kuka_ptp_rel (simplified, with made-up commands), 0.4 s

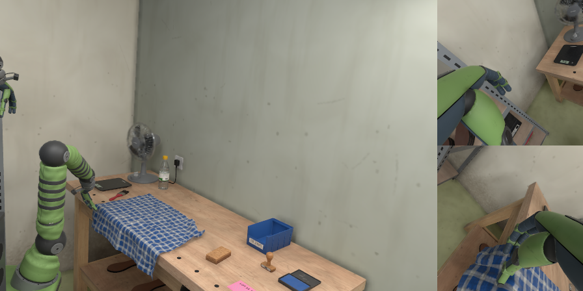R joints 51 -23 37 138 19 16 -74, 440 -359 22, 16 -39 -91, 87 50 -6, 35, tips 15 16 147, 23 66 144, 6 66 144. L joints -90 28 -60 35 -12 109 24, 361 20 508, 0 0 -100, -100 0 0, 118, tips 15 27 141, 23 -110 144, 6 -110 144. Torso joints 217. Camera -1447 -578 816, 95 -21 -21, -19 -98 10

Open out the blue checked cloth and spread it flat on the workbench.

R: PTP_REL {A1 2.09, A2 -3.36, A3 1.38, A4 -3.38, A5 0.18, A6 5.92, A7 3.87}
R: GRIP(35.7)
L: PTP_REL {A1 -0.05, A2 -0.03, A3 -0.01, A4 0.06, A5 -0.03, A6 -0.02, A7 0.02}
